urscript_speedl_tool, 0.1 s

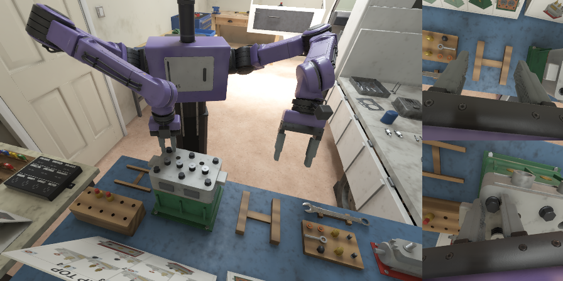R -134 470 505, 0 100 0, 99 0 12, 26. L 227 362 359, -12 89 -44, -96 0 27, 68. Base. Camera 701, 2 65 76, 100 -3 0

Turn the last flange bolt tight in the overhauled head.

speedl(in_tool([0.000, 0.000, 0.000, 0.01, 0.00, 1.97]), a=5) # right
rq_move(255) # right
speedl(in_tool([0.000, 0.000, 0.000, 0.00, 0.00, 0.00]), a=5) # left
rq_move(71) # left
set_base([0.000, 0.000, 0.00])
